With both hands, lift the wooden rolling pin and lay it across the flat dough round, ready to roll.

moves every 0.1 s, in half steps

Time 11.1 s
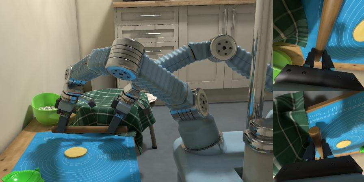C515 R474602493451587503494500400026e579527497 L424602497466594501494499400026e495525438

R482446433 L482446433e529506461
R480464423 L478464423e527512459
R477482417 L477484417e523518461
R477500415 L477502415e519524461
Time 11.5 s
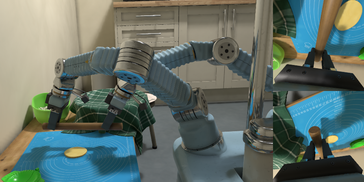C515 R470594479451587503494500400026e577530488 L420594482467594502494500400026e501527430

R477522419 L477522419e509540458
R482536431 L480538431e499560454
R489542454 L487544454e491570460
R495536478 L493538478e487558474
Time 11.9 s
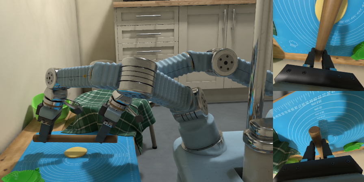C515 R466601465451587503494500400026e573537480 L416601468466594502494500400026e502537421

R500518492 L498522492e490534488
hold
hold
hold
